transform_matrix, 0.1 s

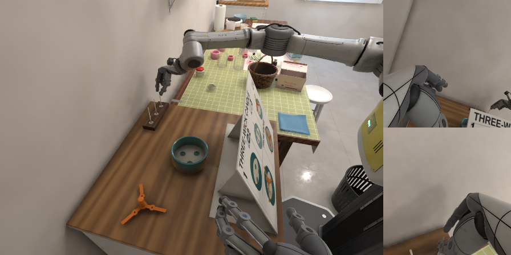R 895 -36 102, 25 40 -88, 85 -53 0, 8, tips 16 34 134, 17 67 135, 7 47 81, -11 43 71. L 403 416 278, 49 -76 -44, -87 -45 -19, 104, tips 9 10 133, 25 -112 135, 6 -113 135, -11 -113 131. Base. Camera 445 586 599, 31 -65 -70, -91 -42 -1
right matrix: 0.470 0.847 0.248 0.895 0.748 -0.531 0.397 -0.036 0.468 -0.001 -0.884 0.102; gripper: 0.008; thumb: 0.016 0.034 0.134; index: 0.017 0.067 0.135; middle: 0.007 0.047 0.081; ring: -0.011 0.043 0.071
left matrix: 0.050 -0.873 0.486 0.403 -0.475 -0.448 -0.757 0.416 0.879 -0.193 -0.437 0.278; gripper: 0.104; thumb: 0.009 0.010 0.133; index: 0.025 -0.112 0.135; middle: 0.006 -0.113 0.135; ring: -0.011 -0.113 0.131
base: 0.000 0.000 0.000

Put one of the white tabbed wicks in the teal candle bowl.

right matrix: 0.470 0.847 0.247 0.894 0.749 -0.531 0.397 -0.036 0.468 -0.001 -0.884 0.092; index: 0.017 0.068 0.135; ring: -0.011 0.043 0.072
left matrix: 0.048 -0.872 0.487 0.403 -0.476 -0.448 -0.757 0.416 0.878 -0.195 -0.436 0.278
